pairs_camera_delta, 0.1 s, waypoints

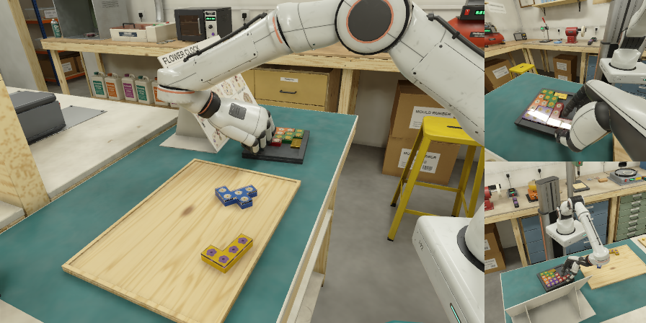R 39 -63 913, 20 43 88, 96 11 -27, 19, tips 21 39 176, 21 95 178, 9 62 99, -14 58 89, -31 57 80. Camera 424, -3 -88 -48

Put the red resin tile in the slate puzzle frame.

position x=+0 y=-3 z=-2 grip=+1 thumb thumb_x=+0 thumb_y=-1 thumb_z=+0 index index_x=+0 index_y=-1 index_z=-1 middle middle_x=+0 middle_y=+0 middle_z=+3 ring ring_x=+0 ring_y=+0 ring_z=+3 little little_x=+1 little_y=+0 little_z=+2
